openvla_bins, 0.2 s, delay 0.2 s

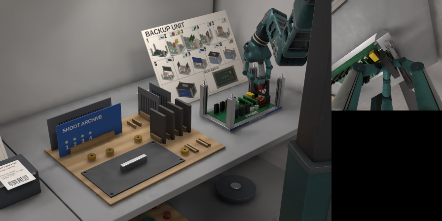R 341 -100 1762, 16 89 42, 90 4 -43, 8, tips 0 -7 145, 19 11 150, -7 4 146. Base. Camera 816, -1 -89 -46

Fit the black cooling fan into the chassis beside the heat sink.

129 130 127 132 127 130 0 128 128 128 128 128 128 128 128 128 128 128 128
